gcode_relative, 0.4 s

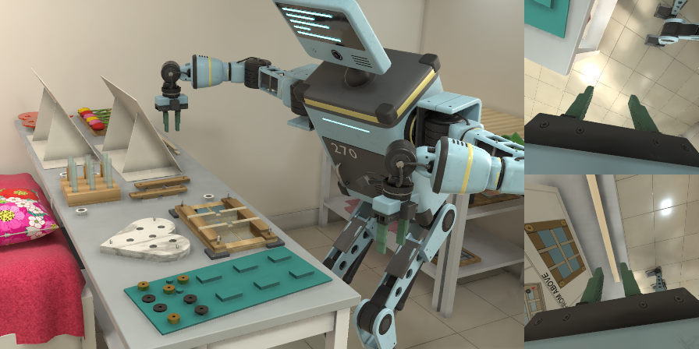R 234 -776 84, -1 -1 -100, -97 26 0, 30. L 385 335 87, 0 0 -100, -100 1 0, 62. Base. Camera 1507 1114 727, -63 -69 -34, -75 67 3

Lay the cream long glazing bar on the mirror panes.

T1 G91 G1 X1.4 Y5.0 Z-53.3
T2 G91 G1 X0.0 Y0.0 Z0.0 A0.0 B0.0 C0.0 S61.3
